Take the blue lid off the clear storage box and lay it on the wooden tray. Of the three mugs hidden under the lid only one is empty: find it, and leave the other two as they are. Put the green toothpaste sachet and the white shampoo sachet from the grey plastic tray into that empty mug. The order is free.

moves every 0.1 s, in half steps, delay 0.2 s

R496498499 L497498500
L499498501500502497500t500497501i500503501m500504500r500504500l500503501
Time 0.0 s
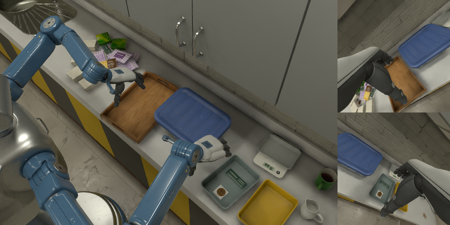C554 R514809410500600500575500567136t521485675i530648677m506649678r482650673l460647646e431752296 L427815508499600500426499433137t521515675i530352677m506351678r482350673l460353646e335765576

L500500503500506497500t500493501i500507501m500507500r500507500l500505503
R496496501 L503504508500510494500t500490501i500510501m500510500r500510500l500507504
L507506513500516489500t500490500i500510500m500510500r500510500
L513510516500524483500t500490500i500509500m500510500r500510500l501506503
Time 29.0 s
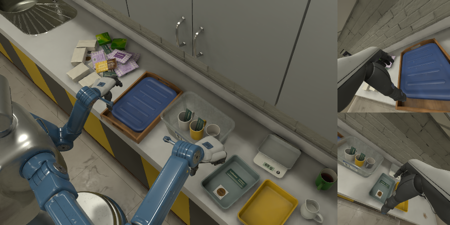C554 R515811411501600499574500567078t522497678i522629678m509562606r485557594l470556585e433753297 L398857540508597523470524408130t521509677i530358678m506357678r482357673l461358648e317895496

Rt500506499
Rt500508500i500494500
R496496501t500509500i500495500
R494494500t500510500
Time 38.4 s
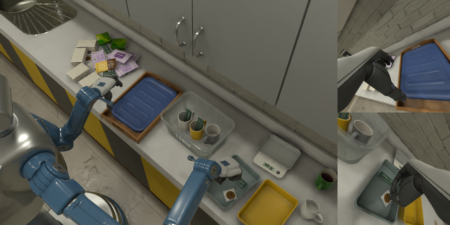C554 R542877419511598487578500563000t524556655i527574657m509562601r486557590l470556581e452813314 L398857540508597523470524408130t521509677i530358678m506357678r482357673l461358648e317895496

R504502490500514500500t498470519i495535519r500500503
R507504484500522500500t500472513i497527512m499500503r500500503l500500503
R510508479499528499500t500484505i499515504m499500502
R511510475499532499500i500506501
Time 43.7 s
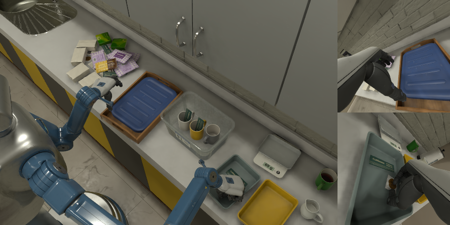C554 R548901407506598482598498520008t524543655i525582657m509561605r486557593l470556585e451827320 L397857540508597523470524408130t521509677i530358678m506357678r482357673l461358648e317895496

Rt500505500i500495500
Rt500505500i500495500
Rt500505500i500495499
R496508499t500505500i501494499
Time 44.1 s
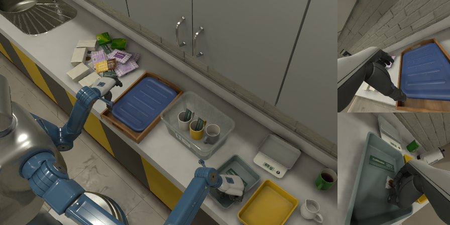C554 R548901407506598482598498520000t524548655i526577657m509561605r486557593l470556585e451827320 L397857540508597523470524408130t521509677i530358678m506357678r482357673l461358648e317895496

R496504499t500505500
R496496499t500506499
R496486499t500506499
R496470499t500506499
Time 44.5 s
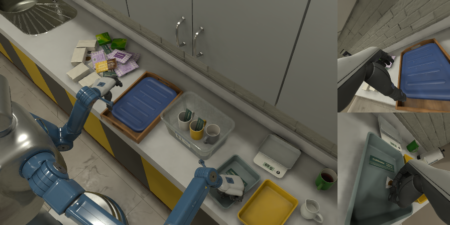C554 R548901407505598482598498520000t524553656i527573657m509561605r486557593l470556585e451826320 L397857540508597523470524408130t521509677i530358678m506357678r482357673l461358648e317895496

R497454500t500501499i500498499e508484503
R497436506t501503498i501496497m500501499r500500499l500500499e510482504
R494426511t501505497i501494496m500500495r500500496l500500496e511482506
R494424514t501506497i501494496l501500496
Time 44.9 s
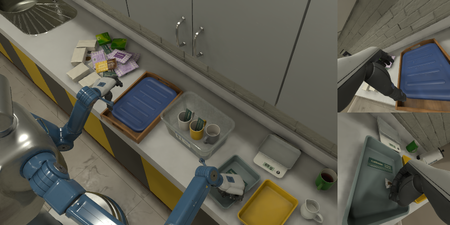C554 R548894407504598483598499520000t524555656i527573657m509561605r486557594l470556585e452822319 L398857540508597523470524408130t521509677i530358678m506357678r482357673l461358648e317895496

R494432514t501507496i501493496m500500495r500500496l501501496
R496450513t501508496m500500496r500500496l501501496
R496466507m500500496r500500496
R497482503m500500496r500501496l500501497
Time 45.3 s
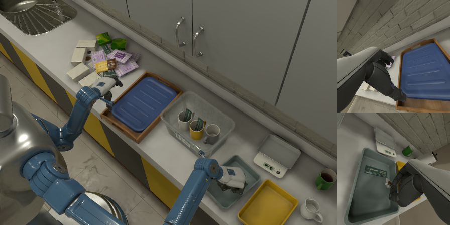C554 R547880410504598483598499520000t524555655i527572656m509562599r486557589l470557580e454819319 L397857540508597523470524408130t521509677i530358678m506357678r482357673l461358648e317895496

R497492500m500500496r499501496l500501497
Rm500500496r499501496l500501497
Rm500500496r499501497l500501497
Rm500501496r500502498
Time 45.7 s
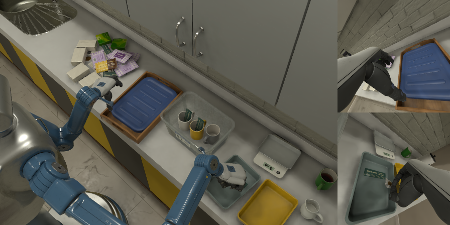C554 R547877410504598483598500520000t524555655i527572656m509562594r486558583l470558575e454819320 L398857540508597523470524408130t521509677i530358678m506357678r482357673l461358648e317895496

Rr500502498l500501498
Rm500502498
Rr499502499
R496492504
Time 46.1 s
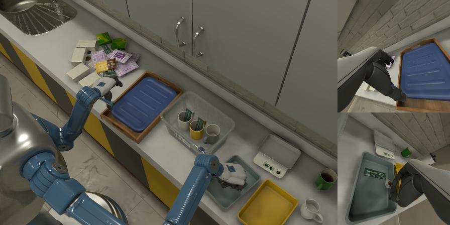C554 R547877411504598483598500520000t524555655i527572657m509563590r486559580l469559573e454819320 L397857540508597523470524408130t521509677i530358678m506357678r482357673l461358648e317895496

R494486511499498499500
R492476525497492497500
R489464540494486497500
R487450555493482496500
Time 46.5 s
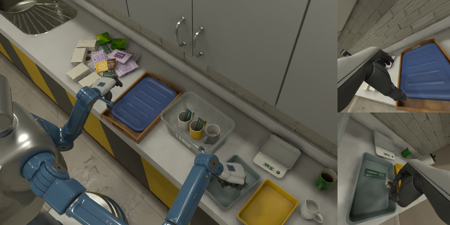C554 R547876412504598482598500521000t524555655i527572656m509564589r485561580l469560572e455820321 L398857540508597523470524408130t521509677i530358678m506357678r482357673l461358648e317895496

R484440569492478492500
R482434578492476492500
R480430579490476493500
R480432579490474493500
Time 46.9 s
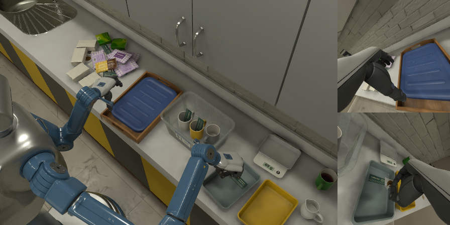C554 R545865424511597478594497535000t523555655i527571656m509564589r485561580l469560572e459823329 L398857540508597523470524408130t521509677i530358678m506357678r482357673l461358648e317895496

R482436581490474493500
R480446582490474490500
R480458585490472490500
R479476589489470492500e520506565
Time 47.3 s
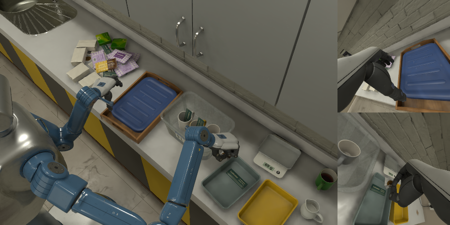C554 R543852441521594474585496552000t524555655i527571656m509564589r485561580l469560572e464824343 L397857540508597523470524408130t521509677i530358678m506357678r482357673l461358648e317895496

R477490593489470492500
R476500595490470490500
R475508596490468490500
R477510596490468490500
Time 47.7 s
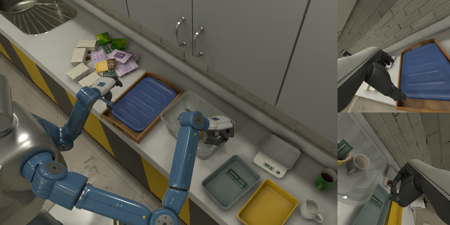C554 R539848460533590471572496569000t524555655i527571656m509564589r485561580l469560572e468826356 L397857540508597523470524408130t521509677i530358678m506357678r482357673l461358648e317895496

R477512593490468490500
R479508583493470490500
R480508571494476492500
R486504551496482493500
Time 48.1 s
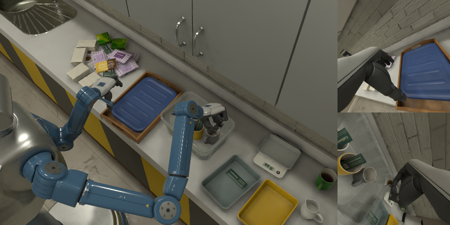C554 R536850480545585472554499584000t524555655i527571656m509564589r485561580l469560572e469829370 L398857540508597523470524408130t521509677i530358678m506357678r482357673l461358648e317895496

R490502533497488497500
R493500516499494499500
R496500504501498499500
R497498500
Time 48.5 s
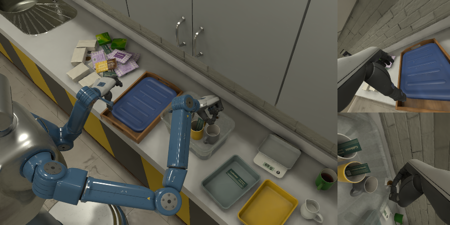C554 R534851491551582474544501590000t524555655i527571656m509564589r485561580l469560572e470829375 L397857540508597523470524408130t521509677i530358678m506357678r482357673l461358648e317895496

hold
hold
hold
hold
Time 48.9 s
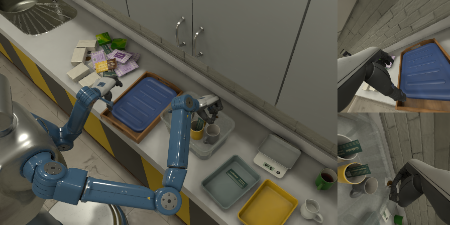C554 R534851491552582475544500590000t523555655i527571656m509564589r485561580l469560572e470830375 L397857540508597523470524408130t521509677i530358678m506357678r482357673l461358648e317895496

hold
hold
hold
R497504500
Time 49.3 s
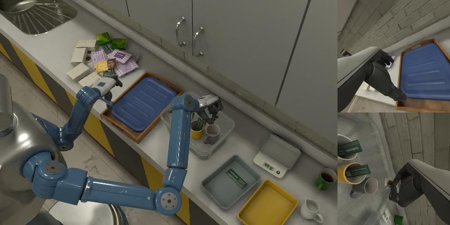C554 R534851491551582475544500590000t523555655i527571656m509564589r485561580l469560572e470830375 L397857540508597523470524408130t521509677i530358678m506357678r482357673l461358648e317895496

R499512499
R499528499
R500540500e496510499
R500552500
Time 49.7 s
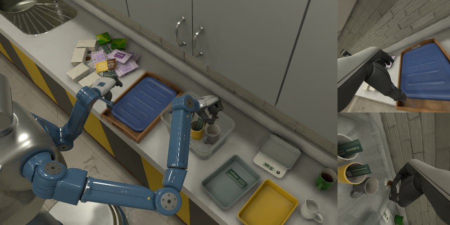C554 R535853491551582475544500590000t523555655i527571656m509564589r485561580l469560572e469831374 L397857540508597523470524408130t521509677i530358678m506357678r482357673l461358648e317895496

R500554500
R497556500
R497550500
R499538499
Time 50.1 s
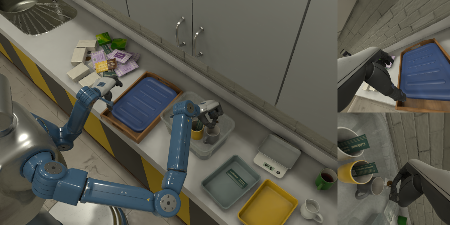C554 R535865491551582475544500590000t523555655i527571656m509564589r485561580l469560572e467834373 L398857540508597523470524408130t521509677i530358678m506357678r482357673l461358648e317895496

R497532500
R497522500
R497518500
R497510500
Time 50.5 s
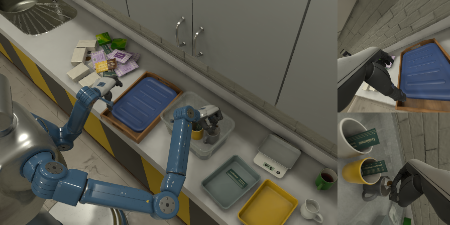C554 R535874491551582475544500590000t523555655i527571656m509564589r485561580l469560572e466838372 L397857540508597523470524408130t521509677i530358678m506357678r482357673l461358648e317895496

R496506501
hold
hold
hold
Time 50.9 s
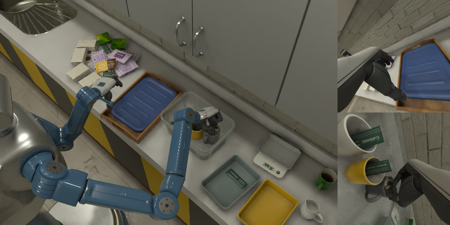C554 R535877491551582475544500590000t523555655i527571656m509564589r485561580l469560572e465838372 L397857540508597523470524408130t521509677i530358678m506357678r482357673l461358648e317895496

Rt502506496i501496497m500499502l501499501
Rt501498498i499505499m500497505r500498506l501499502
Rt501490500i498516501m500500509r501497512l501498506
Rt501487501i498518502m500499509r500498507l501498507
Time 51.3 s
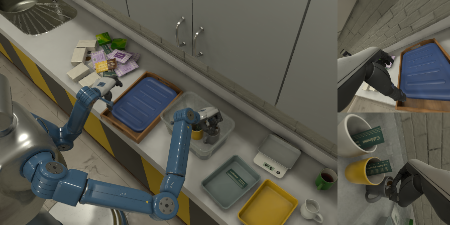C554 R535877491551582475544500590000t523555655i527571655m509563590r485561580l469559573e465838372 L397857540508597523470524408130t521509677i530358678m506357678r482357673l461358648e317895496

Ri498514501r500500503
Rt500496500i499505500m500500503r500500503
Rm500500506r500500503l500500502
Rm500500503r500500503l500500502
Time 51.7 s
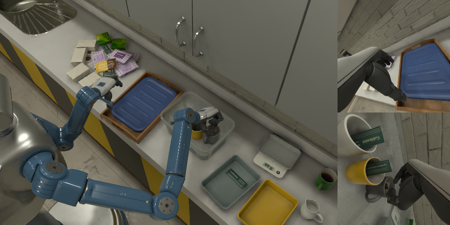C554 R535876491551582475544500590012t525543655i525590656m509562600r486558589l470557580e465838372 L397857540508597523470524408130t521509677i530358678m506357678r482357673l461358648e317895496

Rm500500503r500499502l500500502
Rm500500502l500500502
R496494499
R496488499l501499501
R497478500l501499501
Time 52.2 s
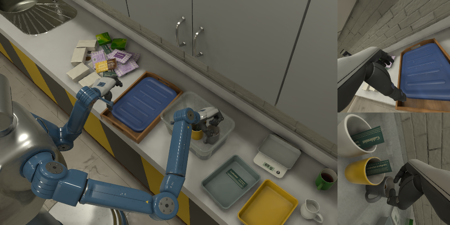C554 R535876491551582475544500590012t524543655i525591656m509561605r486557593l469557583e465838372 L397857540508597523470524408130t521509677i530358678m506357678r482357673l461358648e317895496

R497464500
R497446500
R497426500
R497416500
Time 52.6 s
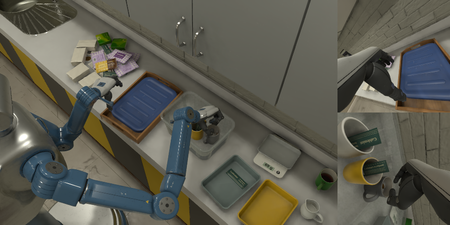C554 R535871491552582475544500590012t524543655i525591656m509561605r486557594l470556584e467836372 L398857540508597523470524408130t521509677i530358678m506357678r482357673l461358648e317895496

R499420499e516466513
R497436500
R499454501
R496474501
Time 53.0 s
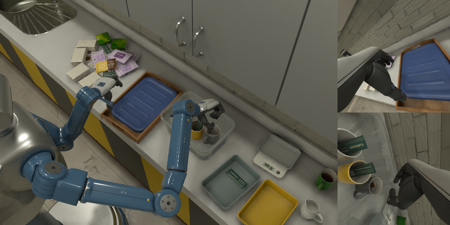C554 R536856491552582475544500590012t524543655i525591656m509561605r486557594l470556584e469830374 L397857540508597523470524408130t521509677i530358678m506357678r482357673l461358648e317895496

R497486500
hold
hold
hold
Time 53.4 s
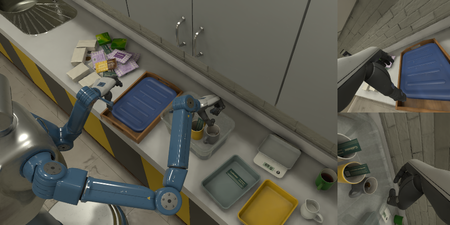C554 R535851491551582475544500590012t524543655i525591656m509561605r486557594l470556584e470829374 L398857540508597523470524408130t521509677i530358678m506357678r482357673l461358648e317895496

R501496490t500496500i500503500
R506496480501500501500t499493500i499507500
R516496462501502504500t499490500i499510500
R524498445503502506500
R533498425504504507500
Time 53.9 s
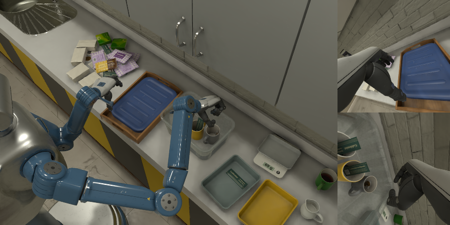C554 R537851488551582475544500590020t524538655i524596657m509562606r486557594l470556584e470828371 L397857540508597523470524408130t521509677i530358678m506357678r482357673l461358648e317895496

R535496411506504508500
R540494404506504511500
R541496402506504511500
R542496404506504511500
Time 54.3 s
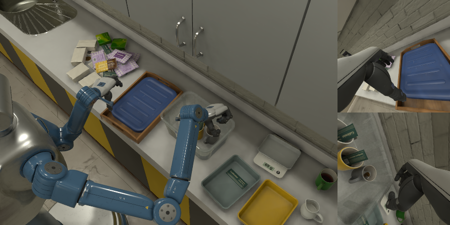C554 R544851471546586477546500589028t523532655i523601657m509562606r486557594l470556584e468825356 L398857540508597523470524408130t521509677i530358678m506357678r482357673l461358648e317895496

R541498405504504510500e487472434
R540506409506504508500
R535520414506504508500
R531538424503504508500
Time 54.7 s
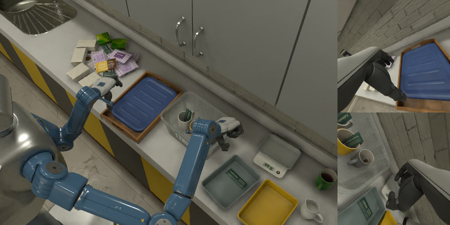C554 R553851451539590479548500588028t523532655i523601657m509562606r486557594l470556584e465819341 L397857540508597523470524408130t521509677i530358678m506357678r482357673l461358648e317895496

R528554432503504506500
R523570443503504506500
R520576449
R518574453503502503500
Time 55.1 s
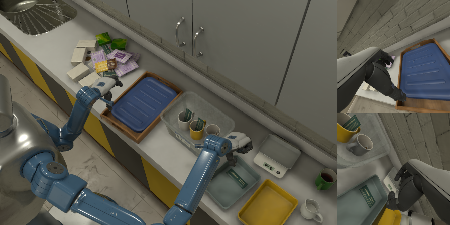C554 R559861436533593481550500586028t523532655i523601657m509562606r486557594l470556584e461818332 L397857540508597523470524408130t521509677i530358678m506357678r482357673l461358648e317895496

R517570455503502503500
R514556460
R510542470
R504524482500500500500
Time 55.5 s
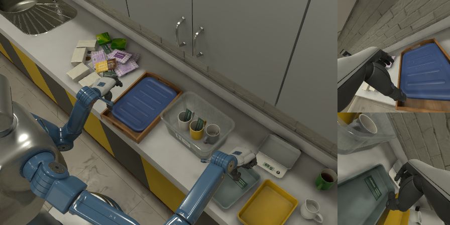C554 R564878426529594482552500586028t523532655i523601657m509562606r486557594l470556584e458820328 L398857540508597523470524408130t521509677i530358678m506357678r482357673l461358648e317895496

R500514489
R499504496
hold
hold
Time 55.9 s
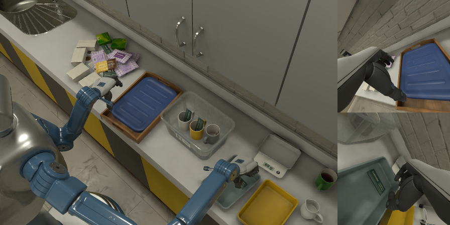C554 R565883422529594482552500586028t523532655i523601657m509562606r486557594l470556584e458821327 L397857540508597523470524408130t521509677i530358678m506357678r482357673l461358648e317895496

hold
R497502500
R497510500
R497524497
R497534497500502500500
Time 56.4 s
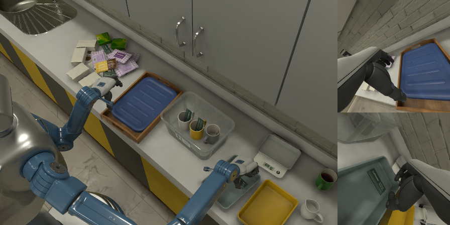C554 R565884422529594482552500586028t523532655i523601657m509562606r486557594l470556584e458821327 L397857540508597523470524408130t521509677i530358678m506357678r482357673l461358648e317895496

R496546496
R497550497
R497546497
R497540497
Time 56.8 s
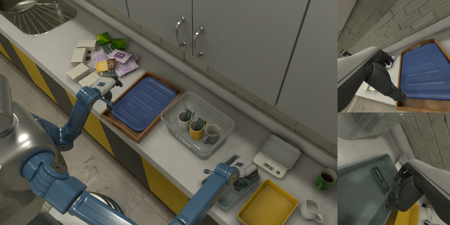C554 R565893421529594482553500585028t523532655i523601657m509562606r486557594l470556584e457825328 L397857540508597523470524408130t521509677i530358678m506357678r482357673l461358648e317895496

R496528499
R496516499
R497506500
R497504500
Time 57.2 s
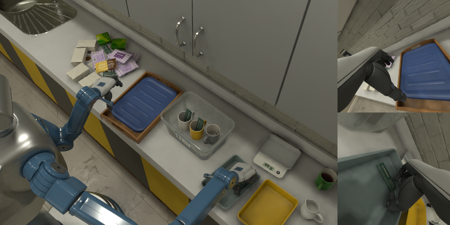C554 R565901421529594482552500585028t523532655i523601657m509562606r486557594l470556584e456827329 L398857540508597523470524408130t521509677i530358678m506357678r482357673l461358648e317895496

hold
R496502499
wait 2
Rt501507500i500497501
Rt501508500i500495501
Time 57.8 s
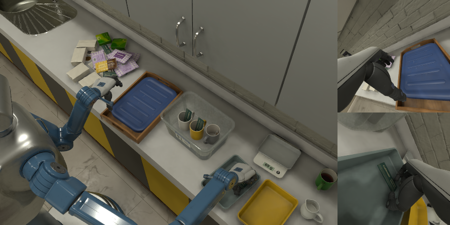C554 R566902421529594482553500585028t523532655i523601656m509562606r486557594l470556584e456828329 L397857540508597523470524408130t521509677i530358678m506357678r482357673l461358648e317895496

hold
Ri500495500
Ri501495500
Rt500501500i501495500
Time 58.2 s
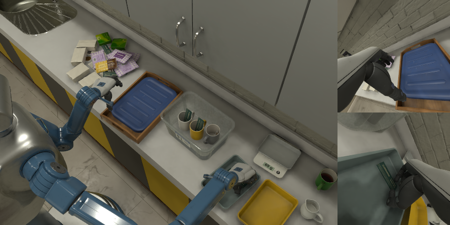C554 R566901421529594483553499585018t524540655i524597656m509562606r486557594l470556584e456828329 L397857540508597523470524408130t521509677i530358678m506357678r482357673l461358648e317895496

Rt500502500i500495500
Rt500502500i500496501
Rt500503500i500496501
Rt500503500i500496501
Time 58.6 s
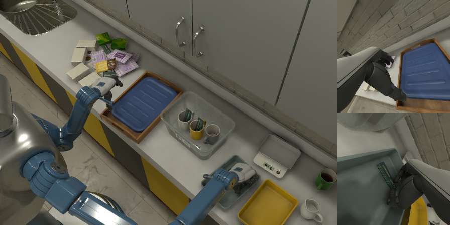C554 R566902421529594482553500585014t524541655i524591656m509562606r486557594l470556584e456828329 L397857540508597523470524408130t521509677i530358678m506357678r482357673l461358648e317895496

Rt500503500i500495500
Rt500503500i500495500
Rt500503500i500495500
Rt500503500i500496501
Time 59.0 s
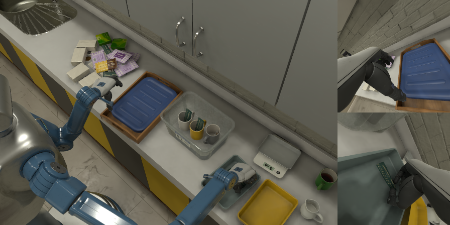C554 R566901421529594482553500585008t524545655i525587656m509562605r486557594l470556584e456828329 L397857540508597523470524408130t521509677i530358678m506357678r482357673l461358648e317895496

Rt500504500i500496501
Rt500504500i500496501
Rt500504499i500495500
Rt500504499i500495500
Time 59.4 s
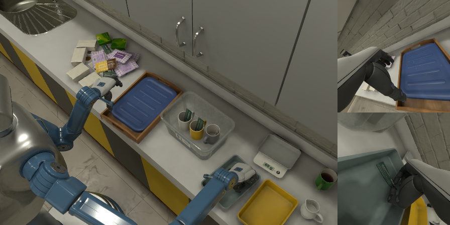C554 R566901421529594482552500585002t524549655i526582657m509562605r486557594l470556584e456828329 L397857540508597523470524408130t521509677i530358678m506357678r482357673l461358648e317895496

Rt500504500i500495500
Rt500504500
Rt500504500i500496501
Rt500505500i500496501
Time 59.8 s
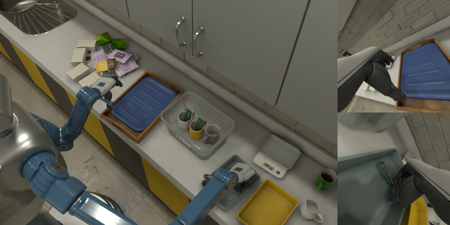C554 R566901421529594482553500585000t524553655i526577656m509561605r486557594l470556584e456828329 L397857540508597523470524408130t521509677i530358678m506357678r482357673l461358648e317895496

Ri501496500
Rt501501499i500499500
Rt502503498i501497498m499500499r500500499
Rt502506497i501494497m500500496r500500496l500501497
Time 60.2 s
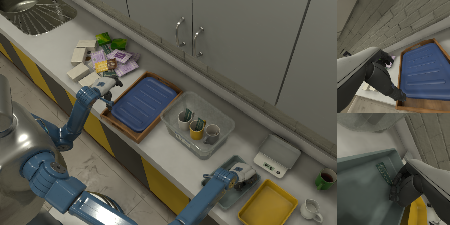C554 R566901421529594482553500585000t523555656i526576657m509561605r486557594l470556584e456828329 L397857540508597523470524408130t521509677i530358678m506357678r482357673l461358648e317895496

Rt502508497i501493497m500499495l501501496
Rm500500495r500500496
Rm500500495r500500496l501501497
R497502497m500500496r500500496l501501497
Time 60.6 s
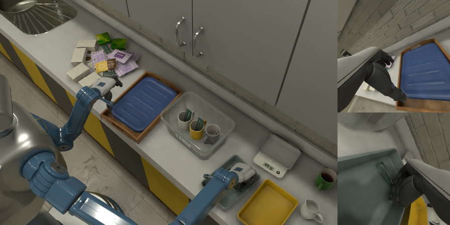C554 R566901421529594482553500585000t523554655i526576656m509561600r486557589l470557580e456828329 L397857540508597523470524408130t521509677i530358678m506357678r482357673l461358648e317895496

R497500497m500500496r500501496l500501497
R497498497m500500496r500501496l500501497
R497494497m500500496r500501496l500501497
R496488499m500500496r499501496l500501497
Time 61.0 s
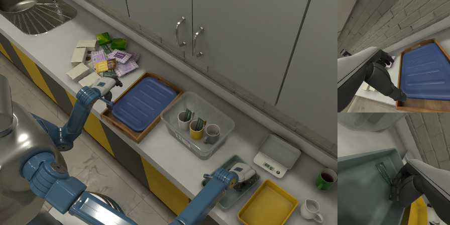C554 R566901421529594482552500585000t523554655i526576656m509562595r486558584l470558576e456828329 L397857540508597523470524408130t521509677i530358678m506357678r482357673l461358648e317895496

R496478499t502508496m500501497l500501497
R497466500t502506497i501495498m500502498r499502498e507484501
R496452501t501504498i500497499m500502500l500499500e507484501
R493440504m500500502r500501502l501499502e506484500
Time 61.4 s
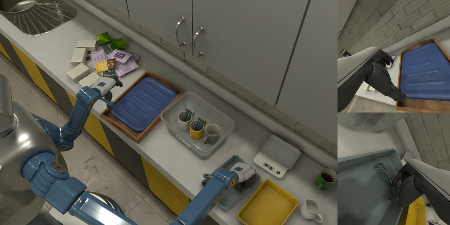C554 R565898421529594482553500585000t523554656i526576657m509563590r486559580l469560573e457825328 L398857540508597523470524408130t521509677i530358678m506357678r482357673l461358648e317895496

R489430506m500500503r500500503l501499503
R483420508m500499503
R479412513t502505497
R476408513r500500501l501499501
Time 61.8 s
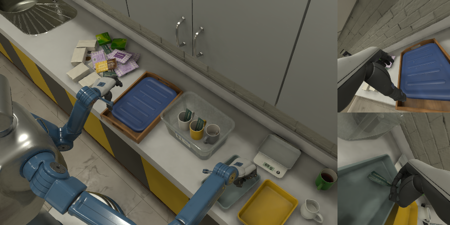C554 R564884422529594482552500585000t523554656i526576657m509563593r486559583l469558575e457820325 L398857540508597523470524408130t521509677i530358678m506357678r482357673l461358648e317895496

R476410513i501496498r500501500l501500500
R479422513t502506497i501495498m500501499r500501499l500500499
R483442508t501507497i501494497m500501497r500501497l500501498
R489462506r500501497l500501498
